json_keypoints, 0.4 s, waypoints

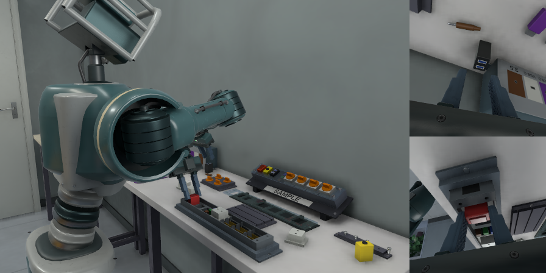R 336 68 904, 0 -48 -88, 100 0 1, 33. L 620 377 930, 47 8 -88, -19 98 -1, 35. Base. Camera -203 -780 1288, 56 81 -18, 82 -57 -1
{"right": {"points": [335.2, 125.1, 1009.6, 309.5, 67.9, 904.0, 362.1, 67.6, 904.4]}, "left": {"points": [564.4, 367.8, 1035.4, 615.1, 404.6, 929.4, 625.7, 350.4, 930.1]}, "base": [0.0, 0.0, 0.000]}

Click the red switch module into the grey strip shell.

{"right": {"points": [335.1, 124.3, 1008.8, 324.9, 67.4, 903.1, 346.2, 67.3, 903.2]}, "left": {"points": [562.7, 372.2, 1001.7, 614.4, 407.3, 895.7, 623.7, 354.0, 896.4]}}
